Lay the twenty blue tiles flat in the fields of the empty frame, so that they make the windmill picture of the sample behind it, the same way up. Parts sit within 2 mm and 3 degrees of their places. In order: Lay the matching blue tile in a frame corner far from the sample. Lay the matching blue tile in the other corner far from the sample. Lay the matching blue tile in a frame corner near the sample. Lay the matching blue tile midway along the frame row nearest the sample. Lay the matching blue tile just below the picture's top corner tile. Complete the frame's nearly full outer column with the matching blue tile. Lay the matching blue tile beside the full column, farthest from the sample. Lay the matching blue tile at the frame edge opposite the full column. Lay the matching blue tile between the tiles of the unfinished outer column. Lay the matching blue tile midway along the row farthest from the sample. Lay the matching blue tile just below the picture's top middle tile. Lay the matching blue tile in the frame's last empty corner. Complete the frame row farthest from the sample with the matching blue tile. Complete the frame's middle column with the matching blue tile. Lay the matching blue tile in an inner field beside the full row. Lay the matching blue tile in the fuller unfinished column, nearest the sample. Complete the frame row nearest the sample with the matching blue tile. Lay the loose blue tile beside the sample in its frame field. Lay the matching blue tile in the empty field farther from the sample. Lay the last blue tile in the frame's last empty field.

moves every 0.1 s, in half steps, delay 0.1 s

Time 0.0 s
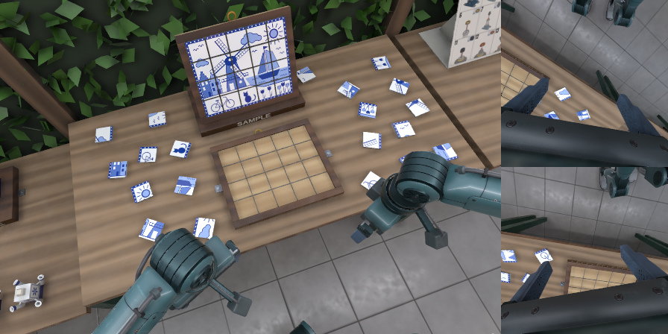C564 R559663295499600500425500434110e620588257 L474656266500600500424500434110e431610206

hold
R500504500 L500504500
R500516500e500516500 L500516500e500516500
R500532500e500532500 L500532500e500532500
R500546500e500544500 L500546500e500544500
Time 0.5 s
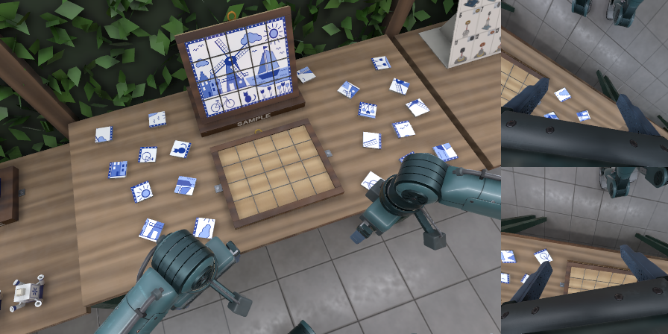C564 R559666295499600500425500434110e620589257 L474658266500600500424500434110e431611206

R500554500e500546504 L500554500e498548500
R500550500e500544502 L500550500e498546500
R500544500e500542502 L500544500e500544500
R500538500e500540498 L500538500e500540500
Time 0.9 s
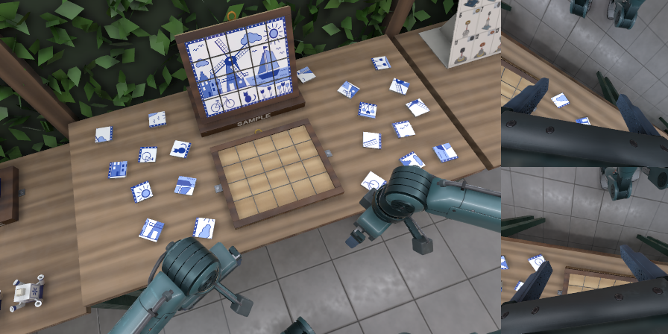C564 R559676295499600500425500434110e620598257 L474669266500600500424500434110e430621206

R500540500e500542500 L500540500e500542500
R500540500e500542500 L500540500e500542500
R500540500e500542500 L500542500e500542500
R500540500e500542500 L500542500e500540500
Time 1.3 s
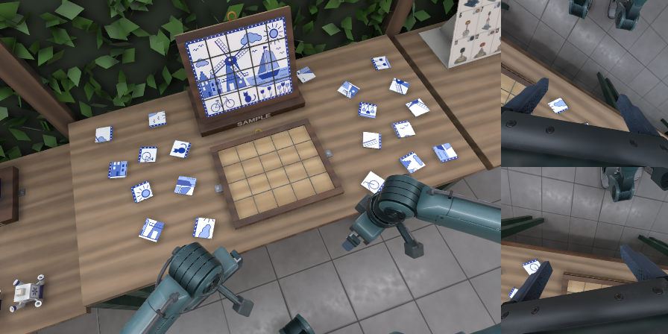C564 R559684295499600500425500434110e620607257 L474676266500600500424500434110e430630206

R500534500e500540498 L500534500e502538500
R500522500e500532496 L500520500e502528500
Re500516496
hold
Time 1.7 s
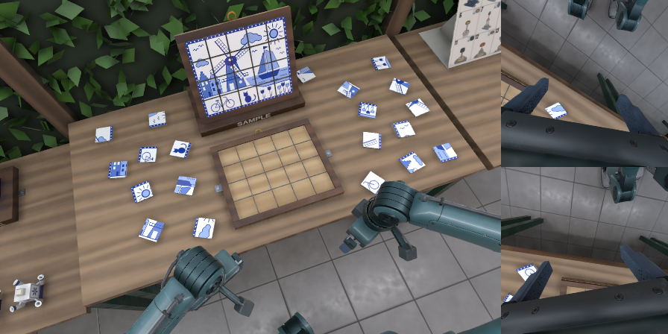C564 R559691295499600500425500434110e621615257 L474683266500600500424500434110e430638206

hold
hold
R500502500
B501500498
B507500490
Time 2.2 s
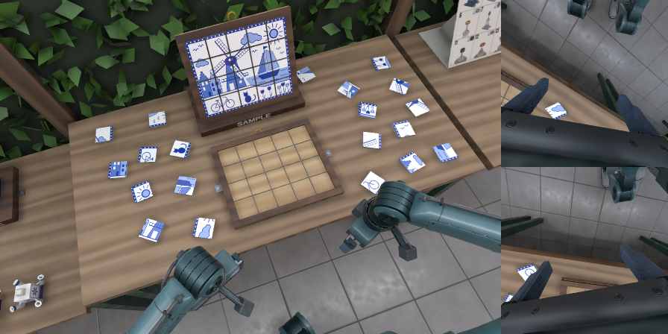C564 R559691295499600500425500434110e621616257 L474683266500600500424500434110e431638206

B515500479
B523500467
B531499456
B538499445
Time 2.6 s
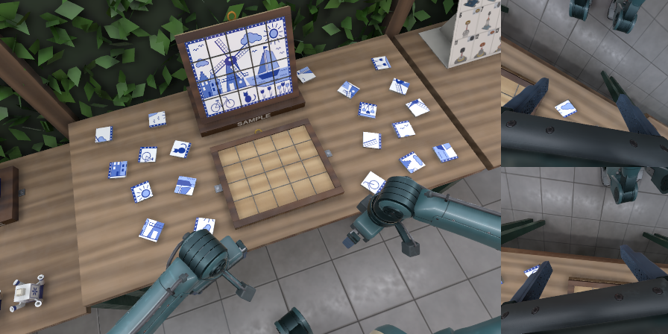C564 R562691298499600500420500439110e621616256 L476683275500600500420500440110e429638215

B543498437
B548498430
B552497424
B554497421
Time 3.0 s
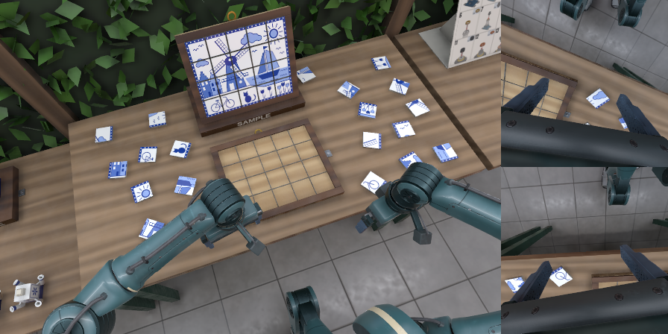C564 R572691304499600501412500453110e623616252 L483683295500600500411500454110e426638247

B555496420
B555497420
B553497422
B550497426
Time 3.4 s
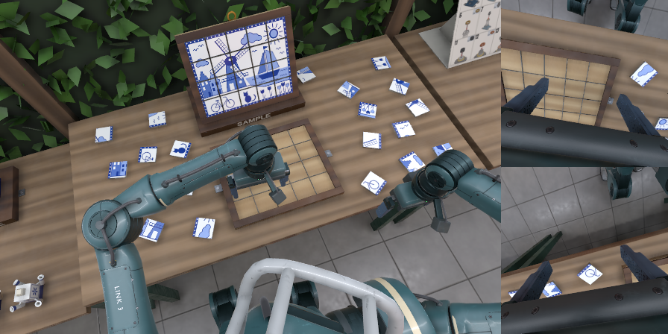C564 R588691311499600501403499478110e625616248 L500683325500600499402500478110e432638288

B547497432
B541498440
B535499449
B528500459
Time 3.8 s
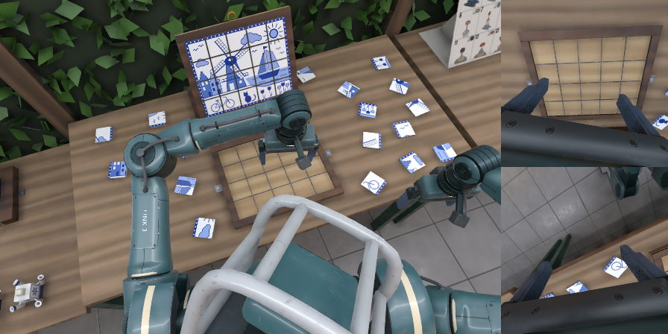C564 R601691313499600501400500497110e625616244 L518683344500600499400500497110e445638322

B520500470
B512500482
hold
hold
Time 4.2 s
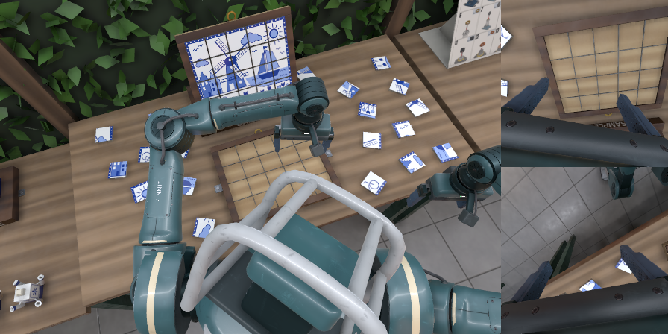C564 R607691312500600501400500504110e625616242 L526683350500600499400500505110e453638337

hold
hold
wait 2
R500500498
R500504496500496502500
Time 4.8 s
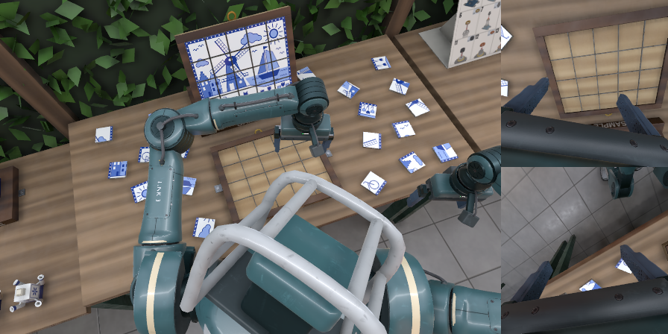C564 R607691312500600501400500504110e625616242 L526683350500600500400500505110e453638337

R500506494500494506500e516526490
R498510492502490508500e524540486
R496514490502486510500e528550484
R490518488500482512500e530558486
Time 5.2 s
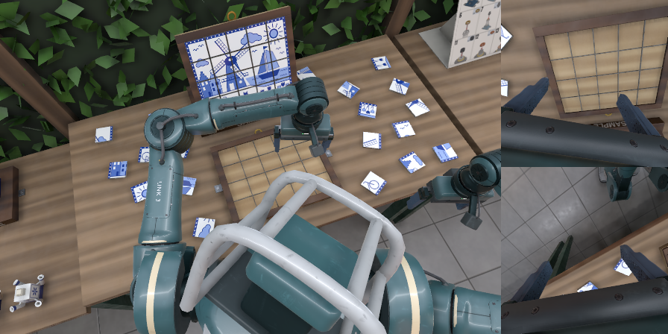C564 R606692311496600501400496500110e628620240 L526683350500600499400500505110e453638337

R484520490500478514500e532568492
R480522494502472512500e532574498
R474524498504466512500e532580508
R466522502504460512500e530582520
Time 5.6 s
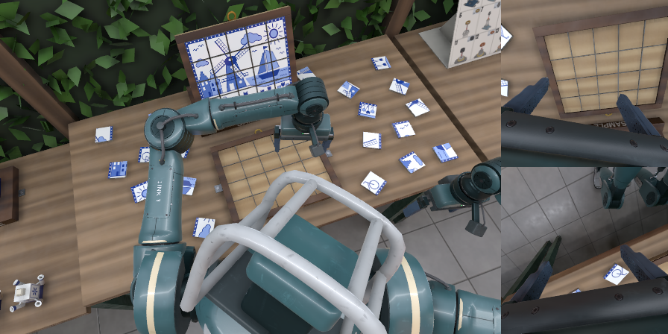C564 R604695309488599501402488487110e634634238 L526683350500600499400500505110e453638337

R460520506504456510500e526580536
R458518510504452506500e522576550
R456512514504448502500e521568558
R456508516506446500500e515556566
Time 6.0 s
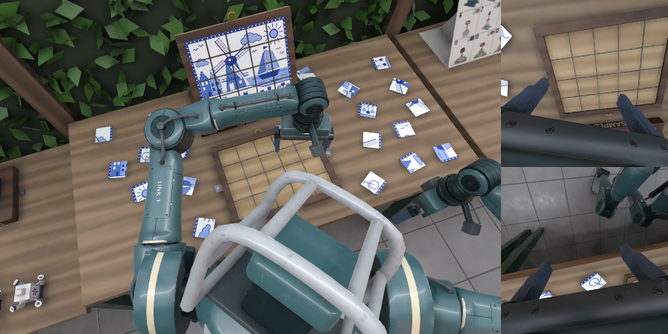C564 R595700311480598499413482454110e640650244 L526683350500600500400500505110e453638337

R458502518506446496500e507546570
R462498518508448492500e503536572
R466494518508452488500e499522570 Le500502500
R470492516508456488500e495512566
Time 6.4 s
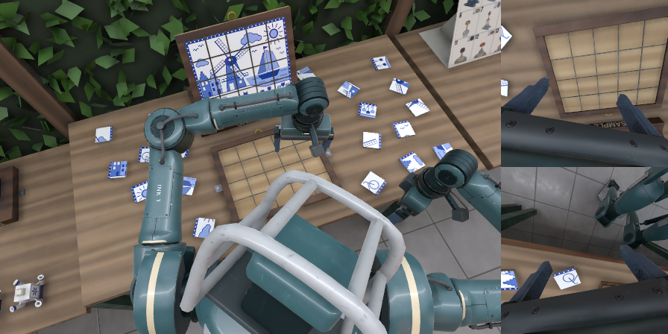C564 R587701314484599496437487423110e642660259 L526683350500600500400500505110e453638337

R476488516508460486500e493502562
R480490514506466486500e493496554 Le500500500
R486490512504474488500e492494544
R492492508504480490500e494496532
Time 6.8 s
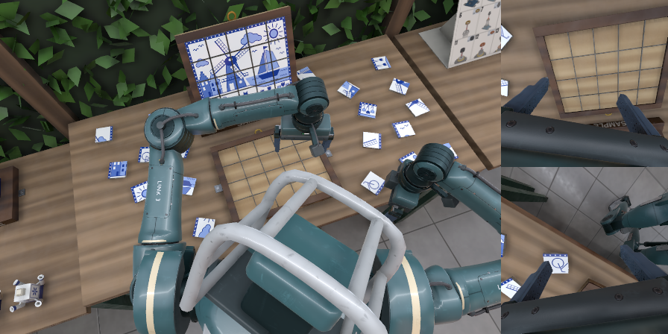C564 R582699317494600498459496409110e640662272 L526683350500600500400500505110e453638337

R496494506502488494500e496496518
R498498502502494498500
hold
R500500500500500500500
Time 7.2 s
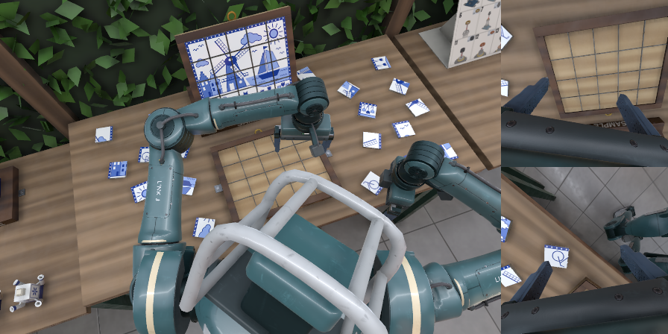C564 R580697319500600500471500404110e639661276 L526683350500600500400500505110e453638337

R500500500
R500500500500500500460 L500500500500500500460
R500500504500500500460 L494500500500502500460
R500500512500500500463 L482500502500506500461
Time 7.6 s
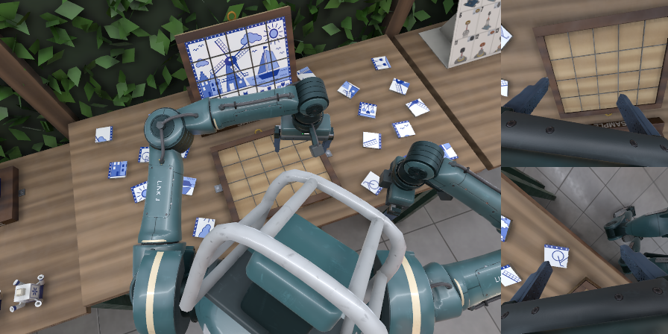C564 R580698319500600500471500404106e639661276 L526683350500600500400500505108e453638337

R502502532 L454502508500516500500
R507502556 L420506513500530500500
R509504580 L390514517500542500500
R509508594e481504556 L370522521500550500500
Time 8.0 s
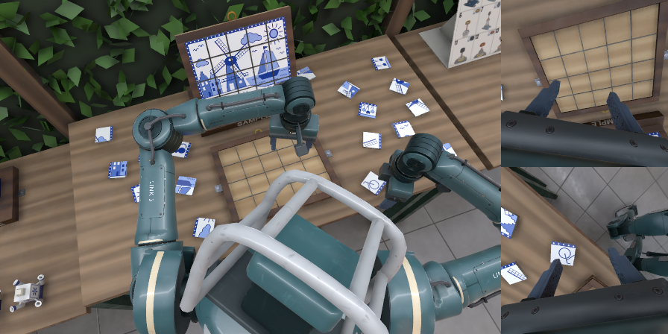C564 R581698325500600500471500404070e638662280 L517684351500600500401500517072e444639338

R509512600500500500500e475502558 L360530521500552500500e374532471
R511512604500500500500 L356536521500554500500e378534461
R511512604 L358540521500554502500e382538451
R511516604 L358544521500554502500e391538443
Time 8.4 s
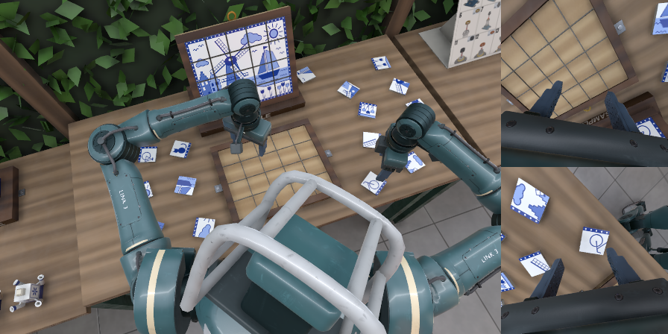C564 R583700346500600500472500404069e633663293 L488690356501600500414501552069e418646332

R509516602500500502500 L358544521500554502500e403534437
R509516602 L358540523500554502500e411534431
R511516602 L358538523500554500500e423528429
R511516604 L358536521500556500500e433522427
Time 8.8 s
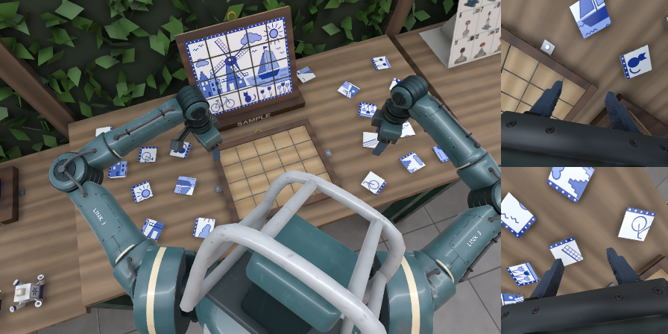C564 R585703365499600499471499404069e624663306 L462698359500600500437500577069e396654319

R509516602 L360534521500556502500e445520433
R509518602 L360530521500554502500e457516440
R509520594502500500500 L372526519500548500500e468512450
R507522578 L392524517500542500500e478506460
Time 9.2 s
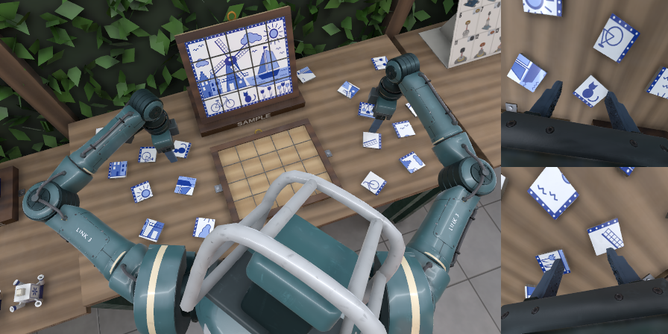C564 R588706389500600499471499404069e611663319 L429706365501600499476501597069e384658305

R505518556 L424516513502530502500e488502478
R502512534 L456510506502518502500e494504490
R502506516 L480506502500510500500
L494504502500504500500
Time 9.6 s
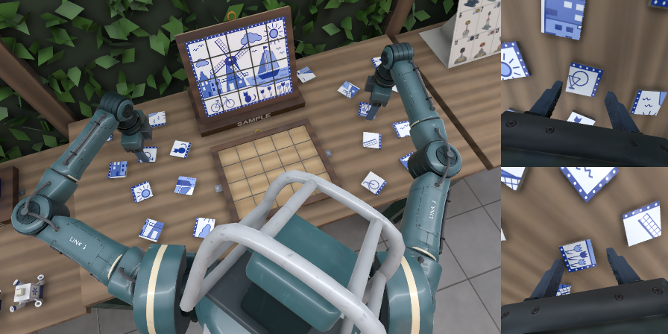C564 R589710401500600499472499404069e597662327 L411710367501600500498500600069e381660299

hold
hold
R500502502
R498508506500498502500
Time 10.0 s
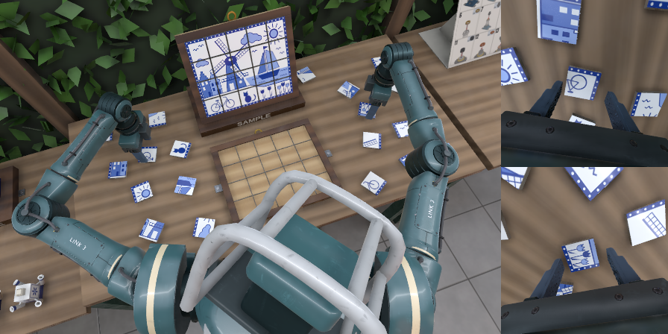C564 R589710402501600500472500404069e596662328 L411710367501600500500500600069e381660299

R496514510502496500500
R496518510502496500500
R496520506
R498516504
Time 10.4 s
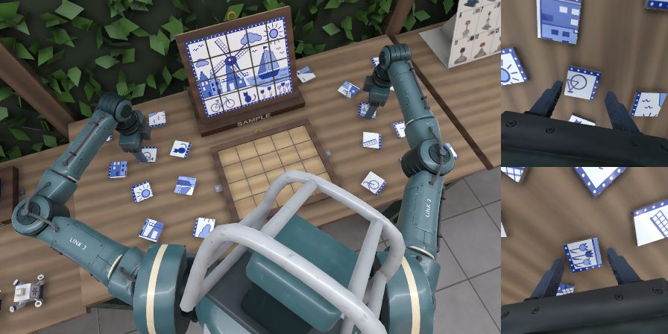C564 R589712404500600501473501404069e594663329 L411710367501600500500500600069e381660299

R500512502
R500506500
R500504500500500500479
hold
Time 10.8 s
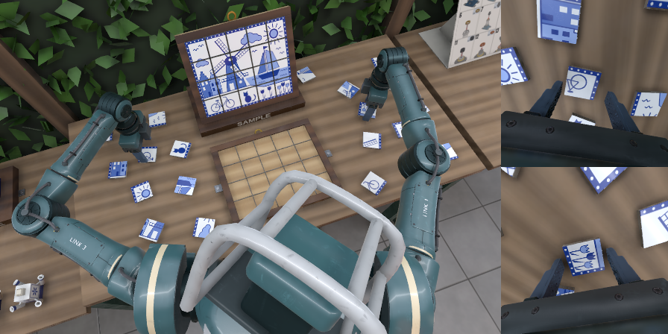C564 R588715404500600501474501403069e593664329 L411710367501600500500500600069e381660299

hold
hold
R500498500
R500486500500500500492
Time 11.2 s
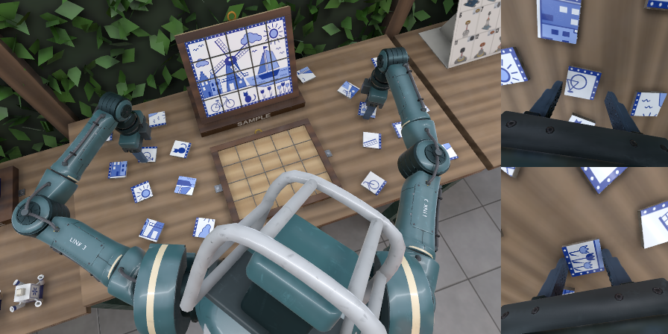C564 R588716404500600501474501403055e593664329 L411710367501600500500500600069e381660299

R500470498
R496458494500506500500
R490456486500518500500
R478464468500538498500
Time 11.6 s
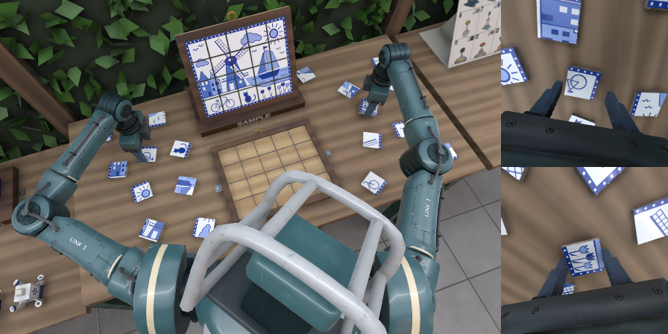C564 R588712404500600501473501404054e594662329 L411710367501600500500500600069e381660299

R468476450498558498500
R455488434498576498500e560512465
R449496426498586500500e554514467
R445500421498592500500e546516470
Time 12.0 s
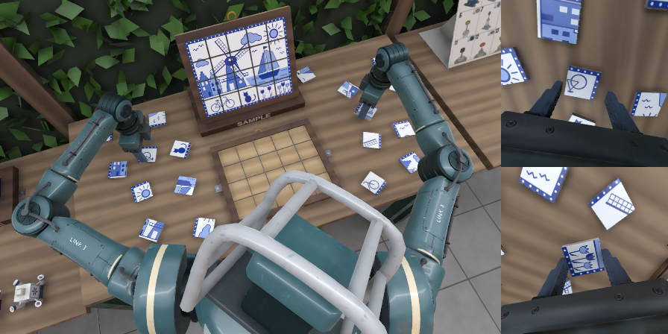C564 R581705394501600501438502421054e604662323 L411710367501600500500500600069e381660299

R445500421498592500500e536514474
R443500421498594498500e528510478
R443500421498594500500
R443500423498592500500
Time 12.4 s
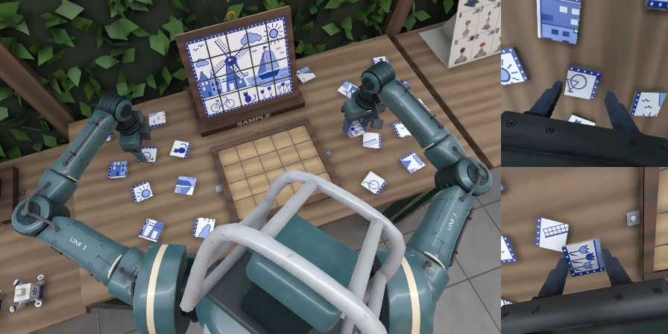C564 R571705380501600501405501468054e613665317 L411710367501600500500500600069e381660299

R443500423500592500500e512500490
R443500423500594500500e508486494
R443502423500594500500e506488496
R443508423500592500500
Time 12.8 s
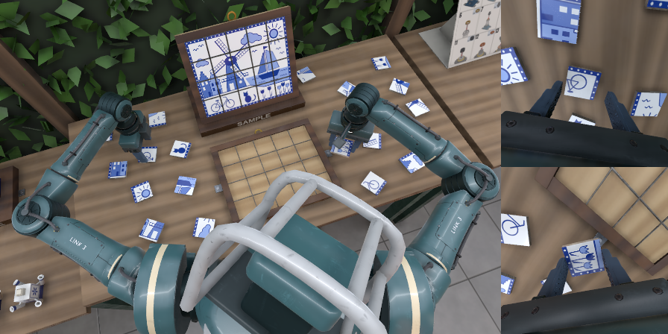C564 R558705361500600501409500542054e616665315 L411710367501600500500500600069e381660299

R445510425500590500500
R451512434500578500500
R461512446500564500500
R476510466498542500500
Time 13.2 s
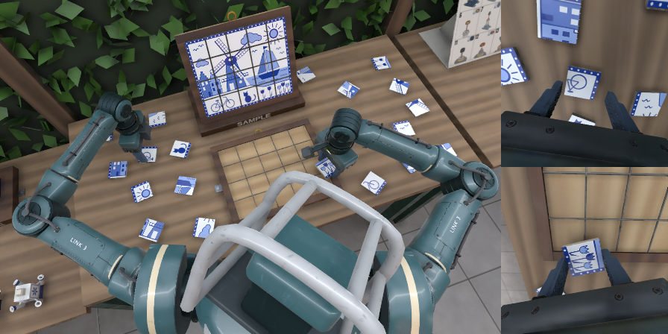C564 R547707345500600501451499587054e615666316 L411710367501600500500500600069e381660299

R486508482498524500500
R494504492500510500500
hold
hold
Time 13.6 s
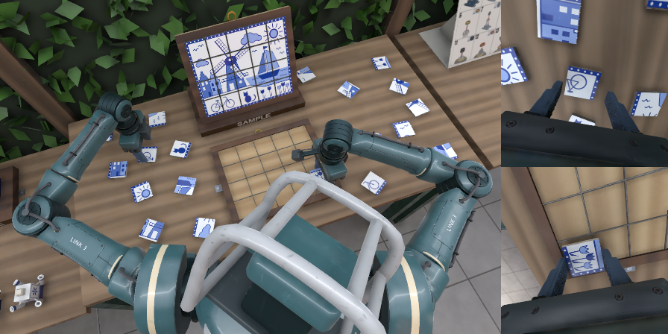C564 R543709340500600500470500595054e613667317 L411710367501600500500500600069e381660299

hold
R502506494 L498508496500498500500
R502512488500498502500 L498516492
R502516488502496502500 L498520492
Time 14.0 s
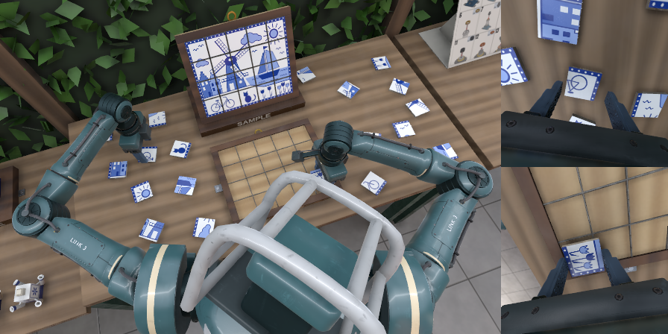C564 R543709340500600501470500595054e614667317 L411711367501600500499500600069e381661299

R502516494 L498520496
R502514496 L498518498
R502508498 L500514500
R502504498 L500508500
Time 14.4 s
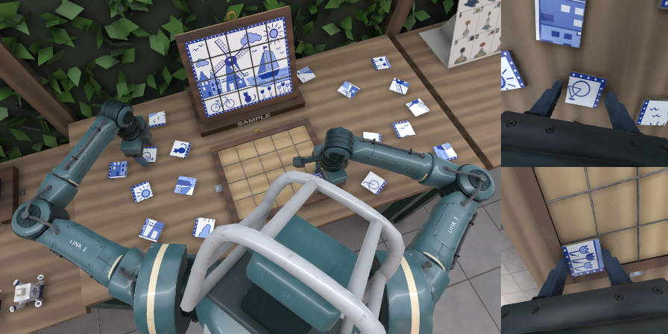C564 R544712338499600501468498595054e615669315 L410715366501600500499500600069e380662297

R500502500500500500515 L500504500500500500479
R500502500
hold
hold
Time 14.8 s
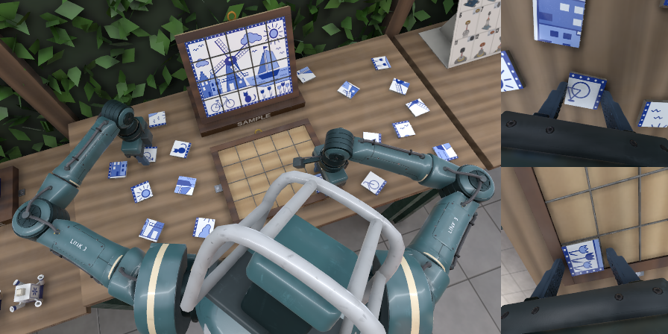C564 R544713338499600502468498595068e615669315 L410716366501600500499500600055e380662297

R500498500 L500498500
R500490500 L500484500500500500492
R502478500 L502468500500498500500
R508470506 L510458494500492500500
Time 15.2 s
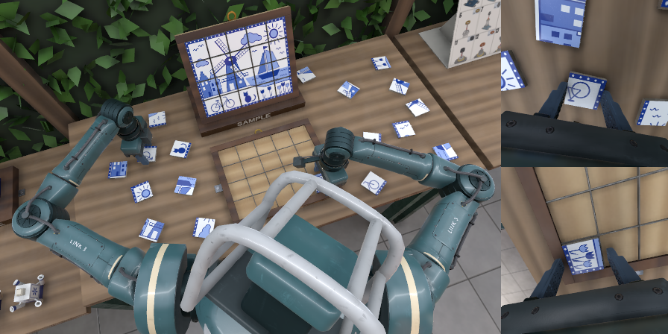C564 R544712338499600501468499595069e615669315 L410715366501600499499501600054e380662297

R522470514 L524456486500484500500
R548476532498502500500 L554464467500464500500e500484498
R574482549498506502500 L586474451500444500500
R595492563498506502500 L607488437498428500500
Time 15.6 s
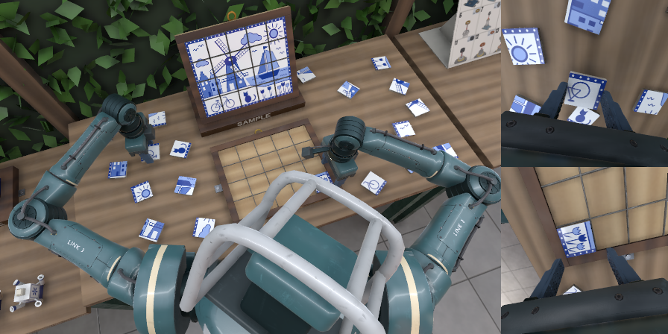C564 R551706343499600501470499595069e618666313 L418706361500600500480500598054e380659297

R607498569500506500500 L619498429498418500500
R609500571500506498500 L621502427498416498500
R607500571500506500500 L621502427500416498500e524490542
R605502569500506500500 L621502427498418498500e537484556
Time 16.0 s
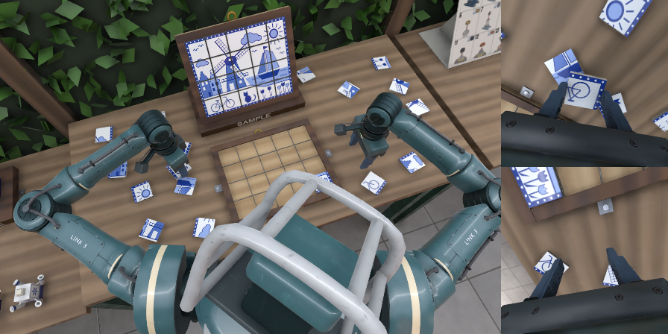C564 R573705357499600500474500597069e625665305 L442705347500600500430500571054e382659301

R605504569500506500500e504492496 L621502429498418498500
R605506571500506500500e498492502 L619506429498418498500
R603510571500506500500e490492512 L617508429498418498500
R597514567502506500500 L613512433498422498500
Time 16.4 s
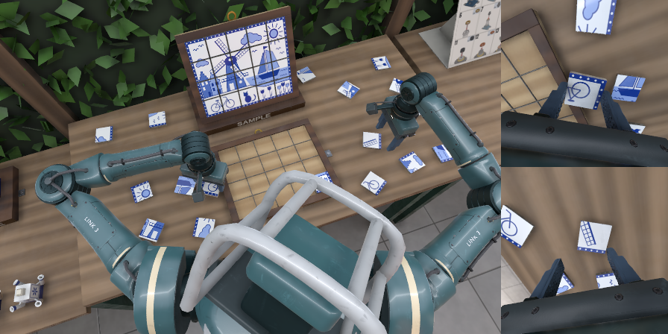C564 R595706372499600500478500598069e626664304 L467706332500600500402500520054e392655315

R585518559502506498500 L601516441500432498500
R566516547500504498500 L582514451500446498500
R540514532 L554512467498464498500
R520508518502502500500 L528508484498480498500
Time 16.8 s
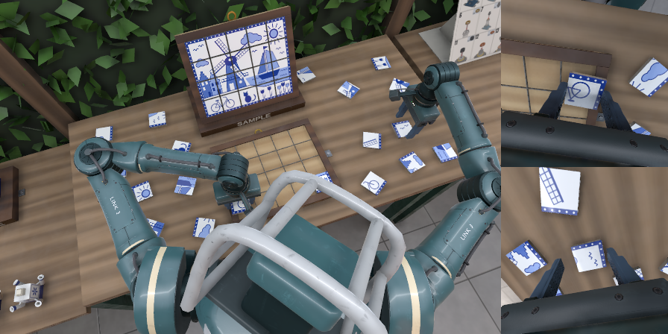C564 R612709383499600499482501598069e622664309 L486708321500600500403500475054e410653329

hold
hold
hold
L502500500
